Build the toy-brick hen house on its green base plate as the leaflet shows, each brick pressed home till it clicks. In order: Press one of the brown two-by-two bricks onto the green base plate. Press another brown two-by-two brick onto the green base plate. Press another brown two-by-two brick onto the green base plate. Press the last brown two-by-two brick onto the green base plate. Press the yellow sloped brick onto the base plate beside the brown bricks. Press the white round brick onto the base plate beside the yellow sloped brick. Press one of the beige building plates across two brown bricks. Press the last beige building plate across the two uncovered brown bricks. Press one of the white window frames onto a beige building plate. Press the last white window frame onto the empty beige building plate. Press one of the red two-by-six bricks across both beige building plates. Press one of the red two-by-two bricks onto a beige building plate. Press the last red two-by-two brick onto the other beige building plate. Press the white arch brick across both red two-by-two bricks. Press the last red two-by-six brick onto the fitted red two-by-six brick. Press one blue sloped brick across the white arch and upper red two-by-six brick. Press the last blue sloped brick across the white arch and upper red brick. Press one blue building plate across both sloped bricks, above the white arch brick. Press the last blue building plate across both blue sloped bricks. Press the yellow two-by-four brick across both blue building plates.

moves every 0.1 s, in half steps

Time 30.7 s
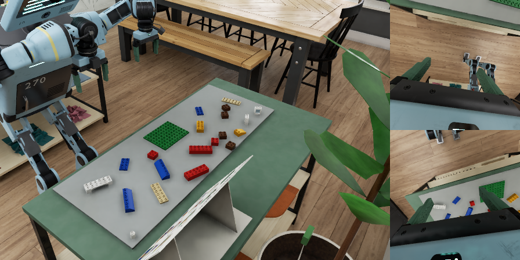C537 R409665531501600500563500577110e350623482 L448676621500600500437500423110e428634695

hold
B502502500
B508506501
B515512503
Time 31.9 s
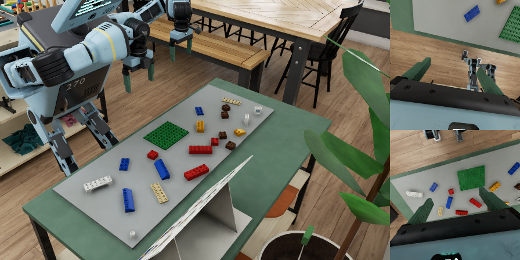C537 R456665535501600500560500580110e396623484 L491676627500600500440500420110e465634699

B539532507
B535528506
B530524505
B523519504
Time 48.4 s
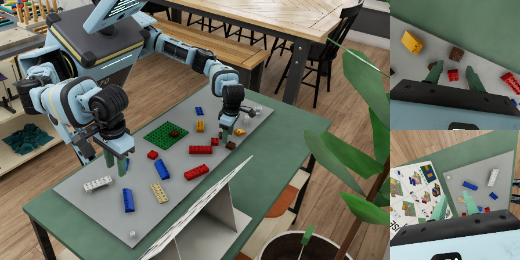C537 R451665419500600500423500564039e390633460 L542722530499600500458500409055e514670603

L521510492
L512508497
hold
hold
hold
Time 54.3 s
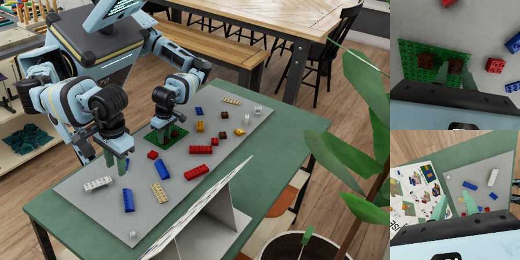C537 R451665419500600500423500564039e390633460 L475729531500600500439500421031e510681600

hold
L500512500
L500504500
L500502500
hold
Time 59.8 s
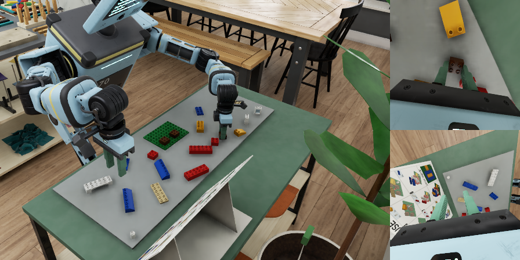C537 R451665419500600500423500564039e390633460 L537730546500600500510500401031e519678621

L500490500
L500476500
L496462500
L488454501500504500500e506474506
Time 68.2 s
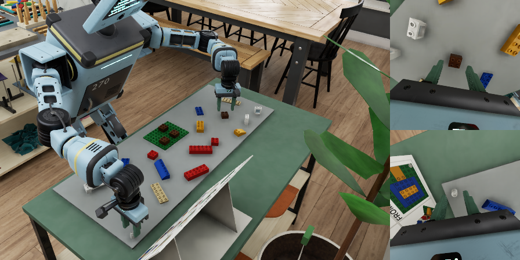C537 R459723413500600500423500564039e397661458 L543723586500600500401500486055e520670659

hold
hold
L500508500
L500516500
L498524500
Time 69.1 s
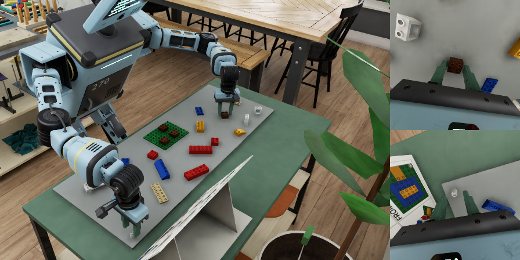C537 R459723413500600500423500564039e397661458 L543730586500600500401500486041e520672659

L500508500
hold
hold
L498500500500500500460
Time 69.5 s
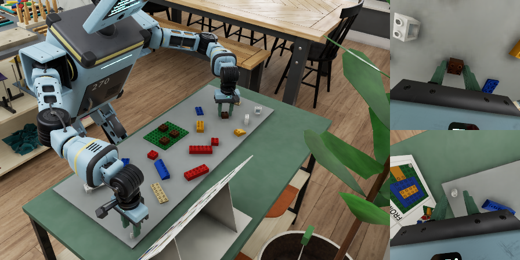C537 R459723413500600500423500564039e397661458 L543731586500600500401500486039e519673659

hold
L500500500
hold
L500498500
L498488498
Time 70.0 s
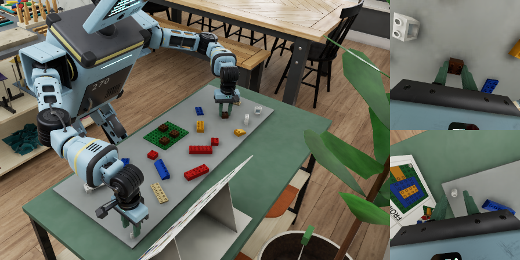C537 R459723413500600500423500564039e397661458 L543730586500600500401500486031e519673659

L494476496500502500500
L475466486500508500500
L452460472500514500500
L427464459500520500500e508488475
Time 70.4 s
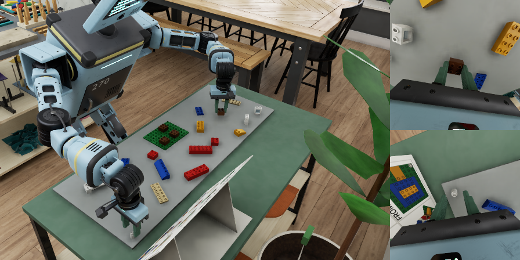C537 R459723413500600500423500564039e397661458 L535723582500600500400500494031e520671658

L412474451500524500500e509492463
L404482447500528500500e508498453
R500500500 L402486445500528502500
L402490445500528502500
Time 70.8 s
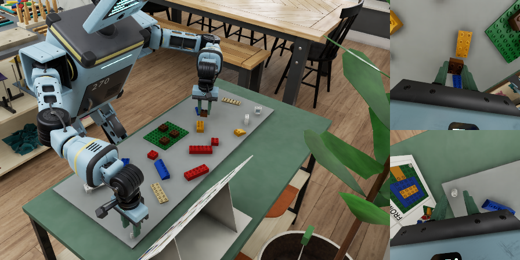C537 R458723413500600500423500564039e397661459 L515719570500600500401500514031e522670648

L402492445500528500500
L402494445500528500500
L402496445500526500500
L402498445500526502500e491502412
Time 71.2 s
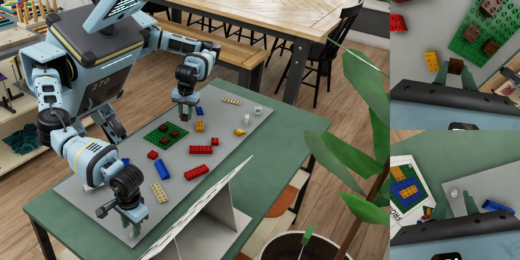C537 R458724413500600500423500564039e397661458 L493718558500600500406500534031e522673632

L402500445500528502500
L402502445498528500500
L404506447498528500500
L412514453500524500500
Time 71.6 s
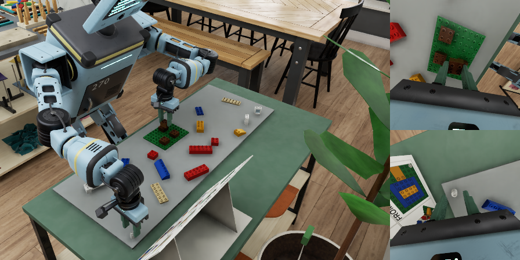C537 R458723413500600500423500564039e397661458 L472719547500600500415500553031e517674612

L425522458500520500500
L448526470500514502500
L469528484498510502500
L487524493
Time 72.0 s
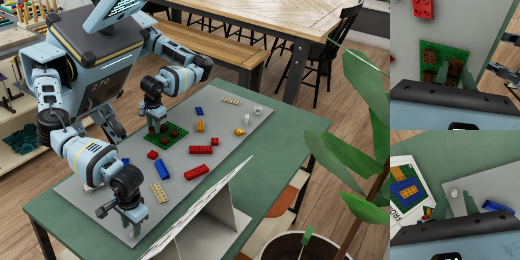C537 R459724413500600500423500564039e397661458 L462725541500600500420500561031e512677600

L496516498
L500508498
L500502500
hold
hold
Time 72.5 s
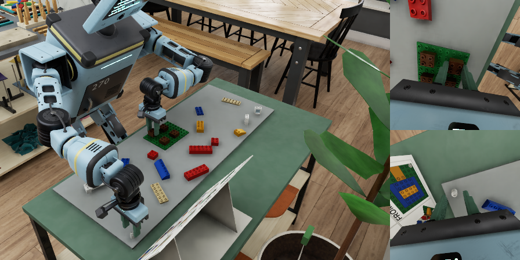C537 R458723413500600500423500564039e397661458 L462726541500600500420500561031e511679600

hold
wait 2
L500506500
L502510502
L502510502
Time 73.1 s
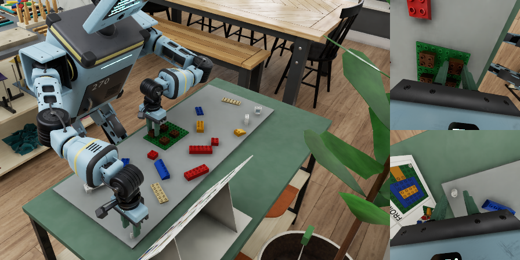C537 R458724413500600500423500564039e397661458 L462727541500600500420500560031e511679601

L500508500
L500512500
L500518500
L500524500
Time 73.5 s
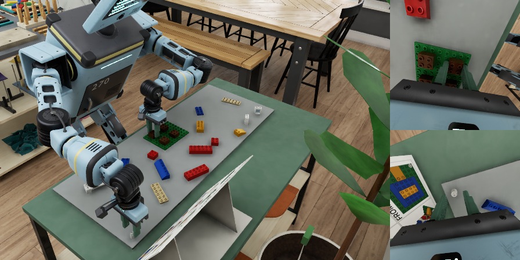C537 R458723413500600500423500564039e397661458 L462729541500600499420500561031e511680601

L500528500e498506500
L500528500
L500526502500500500500
L500516502
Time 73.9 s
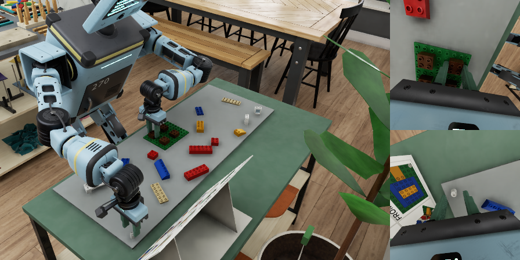C537 R458723413500600500423500564039e397661458 L462729541500600500420500561031e511680601

L500508502
L500506500
hold
L500504500
hold
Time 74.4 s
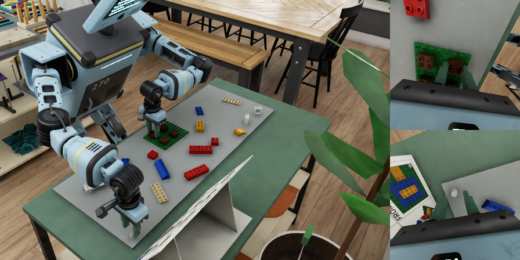C537 R458723413500600500423500564039e397661458 L462729541500600500420500561031e511680601

L500504500500500500513
hold
hold
hold
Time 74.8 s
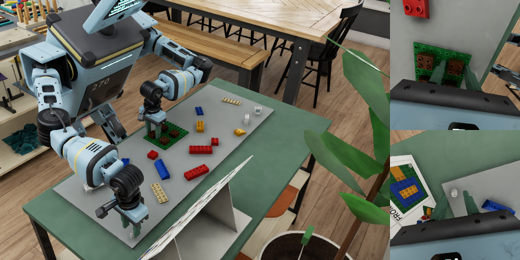C537 R459723413500600500423500564039e397661458 L462730541500600500420500561044e511680601

L500498500
L500488500
L500476500
L504464500
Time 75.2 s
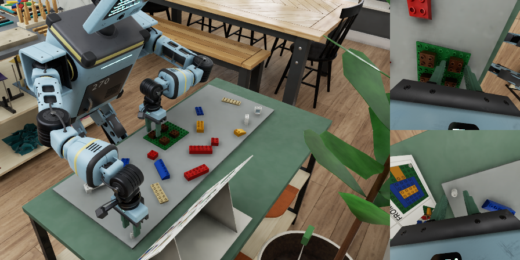C537 R459723413500600500423500564039e397661458 L462726541500600499420501561044e511679601

L512458501502500500511
L535468505502502500500
L559482508500506500500
L585492512500508500500
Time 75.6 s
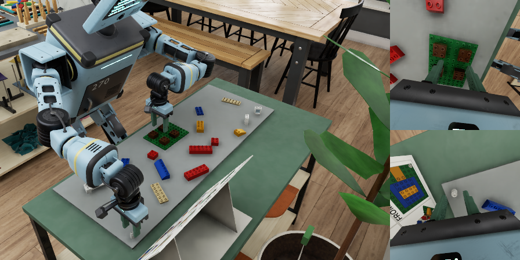C537 R458724413500600500423500564039e397661458 L472720542500600500422500563055e514675604

L601494512500508500500
L607498514500508500500
L609500514500510500500
L609502514500510500500
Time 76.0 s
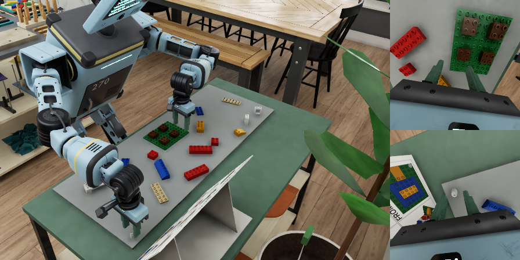C537 R458723413500600500423500564039e397661458 L495720545500600500427500568055e519672617

L609502514500510500500
L609502514500510500500e511484537
L609500514500510498500
L609502514500510498500
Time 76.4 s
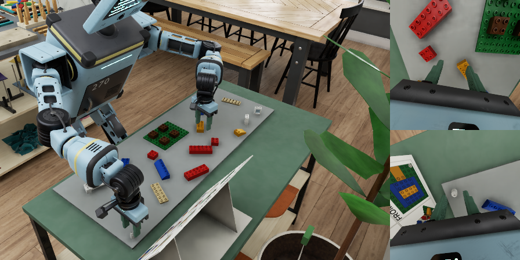C537 R459724413500600500423500564039e397661458 L519720549500600500432500573055e522670625

L607502514500510500500
L607504514500510500500
L607504514500510500500
L601506512500508498500
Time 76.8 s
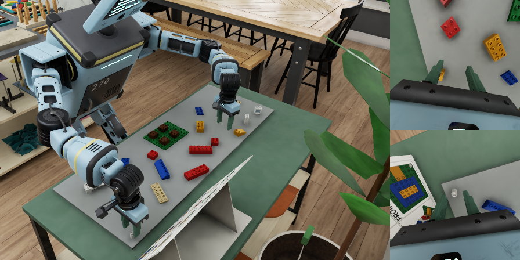C537 R459723413500600500423500564039e397661458 L542721552499600500437500578055e522669626

L591506511500508498500
L573506508
L553506506500504500500
L530506502500504498500
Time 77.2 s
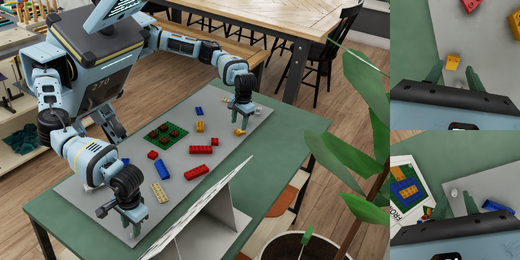C537 R459723413500600500423500564039e397661458 L556722554499600500440500580055e521668623

L516506501
hold
L502502500
L500502500
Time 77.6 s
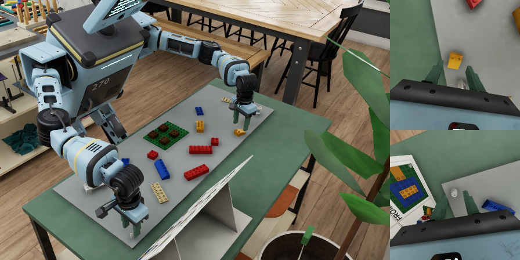C537 R458723413500600500423500564039e397661458 L557723554500600500441500581055e521668622

hold
hold
hold
L502508500
L502516500
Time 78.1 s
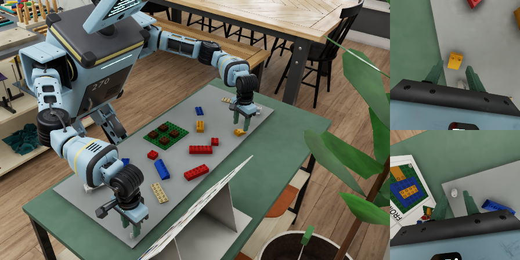C537 R458723413500600500423500564039e397661458 L558724554500600500441500581055e521668622

L502524500500502502500e498504496
L502528500500502500486
L502526502
L500522502500500500500
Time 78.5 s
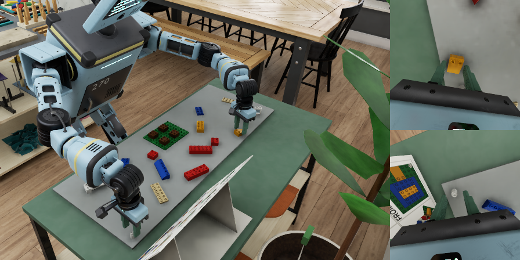C537 R458724413500600500423500564039e397661458 L558730554500600500442500581041e521670621

L502512500
L500506500
L500502500
hold
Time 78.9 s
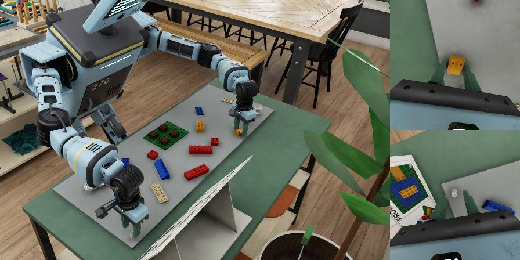C537 R458724413500600500423500564039e397661458 L558731554500600500442500581041e521671621

L500500500500500500460
hold
hold
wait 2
L500490500
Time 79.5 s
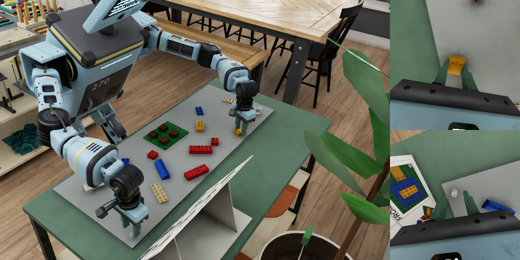C537 R459724413500600500423500564039e397661458 L558731554500600500442500581031e521671621

L496478500
L480464500500498500500
L458458501500494500500
L430462503500492500500
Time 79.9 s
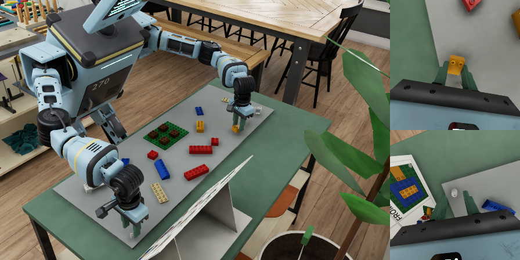C537 R459724413500600500423500564039e397661458 L554724554500600500440500580031e522669624

L410470505500490500500e507490538
L398480506500488502500e505496534
L396486504500488502500e504498520
L392492504502488502500
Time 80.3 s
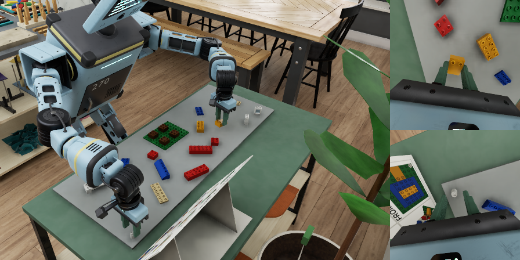C537 R458724413500600500423500564039e397661458 L533719555501600499434501575031e523668631

L394492506500488502500
L394494504500488502500
L392498504500488502500
L392500504500488502500
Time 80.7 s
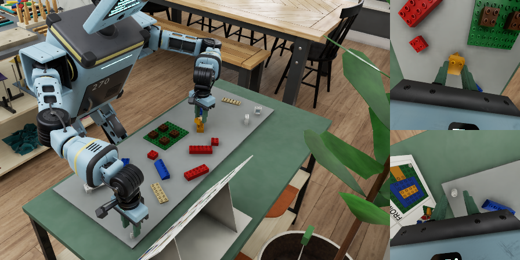C537 R459723413500600500423500564039e397661458 L510718556500600500427500569031e523669632

L396502504500488500500
L408504503500490500500e496506474
L422508504500492502500e494504472
L444510502500492502500
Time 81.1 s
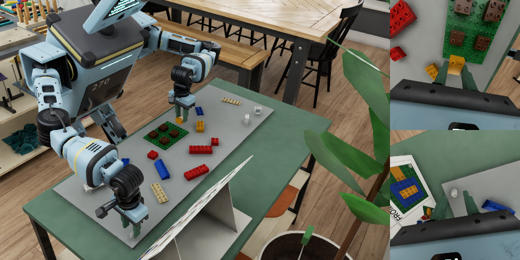C537 R458723413500600500423500564039e397661458 L490719557500600500422501563031e522671627

L462512501
L478512502
L488510501
L496506500500498500500
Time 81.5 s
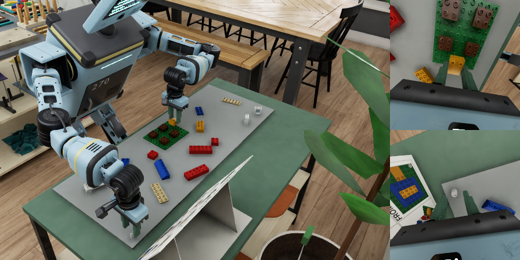C537 R458724413500600500423500564039e397661458 L484721557500600500421500561031e521673625

hold
hold
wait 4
L502502502
L504506502
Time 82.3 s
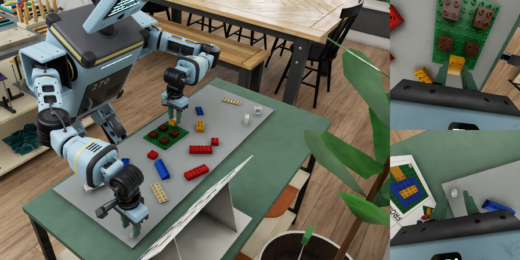C537 R458724413500600500423500564039e397661458 L485722557500600500420500560031e521673625

L502514502
L500522502
L500524500
L500522500
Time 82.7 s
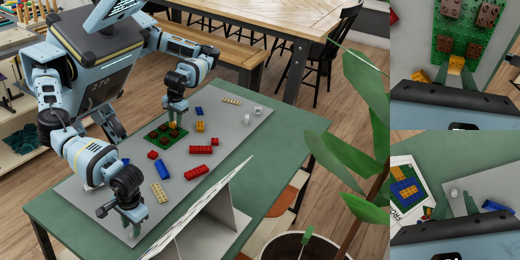C537 R458724413500600500423500564039e397661458 L485726557500600500420500560031e521676626

L498514498
L498508496
L498506496
L498506498
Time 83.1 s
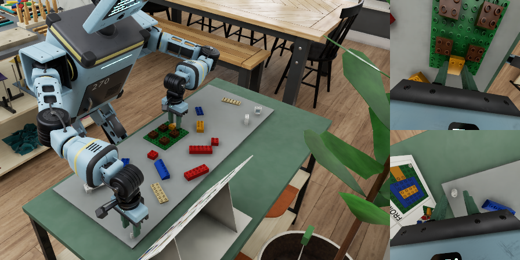C537 R458724413500600500423500564039e397661458 L484728557500600500420500560031e520677625

L500510500
L500518500
L500524500
L500532500
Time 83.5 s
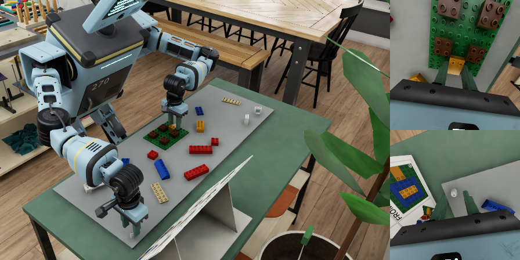C537 R458723413500600500423500564039e397661458 L484730557500600500420501561031e520678625

hold
hold
L500516502
L500506502
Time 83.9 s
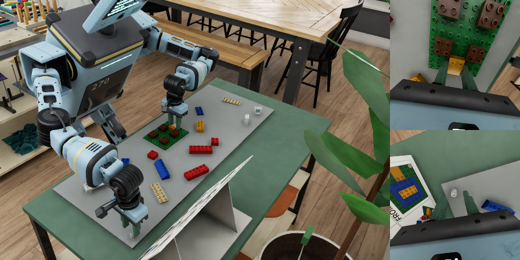C537 R458724413500600500423500564039e397661458 L484730557500600500420501560031e520678625

hold
L500504500
hold
hold
R502508500 L500504500500500500513
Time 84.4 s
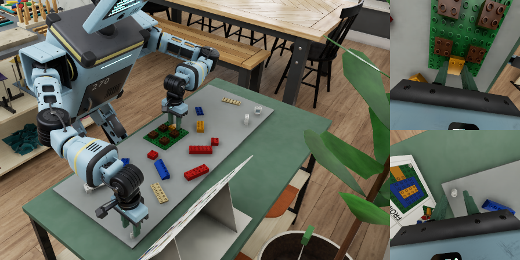C537 R458723413500600500423500564039e397661458 L484730557500600500420500560031e520678625

R502514500
R504520500
R504522500500498500486 L500498500
R502520500 L500488500
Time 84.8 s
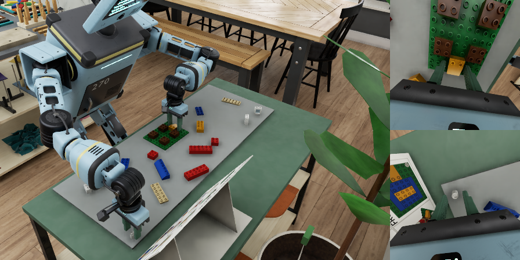C537 R459727413500600500422500563029e398663459 L484730557500600500420500560044e520678625

R500516500 L500474500
R500510500 L502460502500502500500
R500506500500500500475 L509454507500504500511
L524464520500512502500
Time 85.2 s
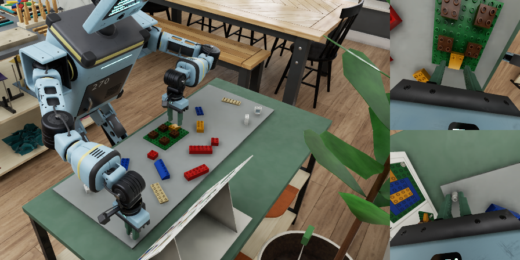C537 R459730413500600500422500563015e399664460 L485722557500600499421501562044e521674626

L539482535500522502500
L556494550500530500500e509480571
L567498561502536500500
L571500565502538500500
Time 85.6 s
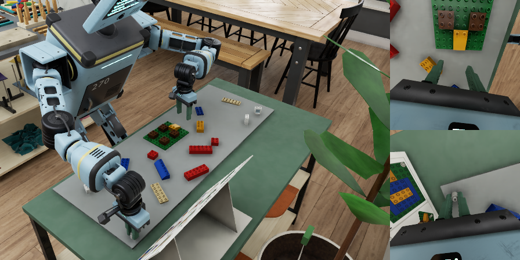C537 R459730413500600500422500563014e399664460 L496720567500600500436500577055e523670640

R500498500 L571502565500538500500
R500490504 L571502563500538500500
R503478510 L571502563500538500500
R511468533 L569502565500538500500
